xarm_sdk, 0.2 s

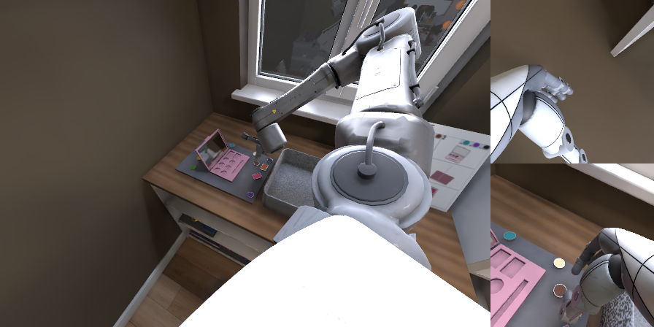R 464 -475 884, 23 15 -96, 41 -91 -4, 15, tips 16 29 122, 18 73 123, 7 47 80, -10 44 71. L 451 425 1298, 89 -39 -23, -35 -92 18, 104, tips 9 10 133, 25 -112 135, 6 -113 135, -11 -113 131. Base. Head -44 48. Camera 110 -55 1449, 48 -46 -75, -69 -72 0
right.set_servo_cartesian([463.8, -474.6, 883.8, -177.5, -15.7, 23.3])
right.set_gripper_position(123)
right.move_thumb(16.1, 28.7, 122.1)
right.move_index(17.6, 72.6, 123.4)
right.move_middle(6.7, 47.4, 80.1)
right.move_ring(-10.4, 43.6, 71.0)
left.set_servo_cartesian([451.0, 425.0, 1298.4, 141.7, -72.8, 16.0])
left.set_gripper_position(850)
left.move_thumb(8.8, 9.9, 133.1)
left.move_index(24.9, -112.5, 134.8)
left.move_middle(6.5, -112.5, 135.3)
left.move_ring(-11.4, -113.3, 131.3)
base.move(0.0, 0.0, 0.0)
head.move(-43.9, 48.3)

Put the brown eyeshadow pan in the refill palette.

right.set_servo_cartesian([467.2, -483.6, 854.3, -179.5, -16.1, 19.5])
right.set_gripper_position(124)
right.move_thumb(15.8, 28.6, 122.1)
right.move_index(17.1, 72.6, 123.3)
right.move_middle(6.6, 47.4, 80.2)
right.move_ring(-10.3, 43.6, 71.1)
left.set_servo_cartesian([450.9, 425.1, 1298.5, 141.5, -72.9, 16.1])
head.move(-43.8, 48.3)
